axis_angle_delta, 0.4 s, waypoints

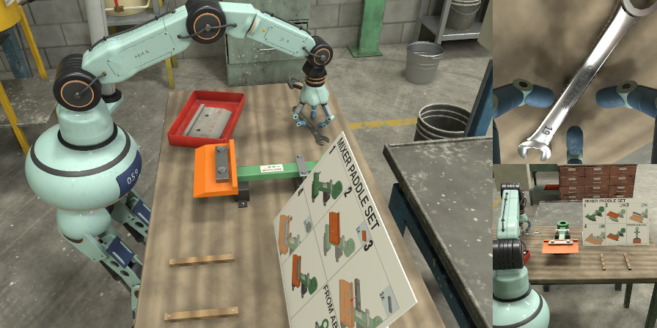R 571 307 11, -1 1 -100, 84 54 0, 46, tips 0 -31 133, 26 16 133, -27 15 133. Base. Camera 683 -880 783, -22 75 -62, 97 24 -4

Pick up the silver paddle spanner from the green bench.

position: 0.0 0.0 -1.6; rotation: 0.26 -0.96 -0.12 0.2; gripper: 4.6; thumb: 0.0 0.0 0.0; index: 0.0 0.0 0.0; middle: 0.0 0.0 0.0
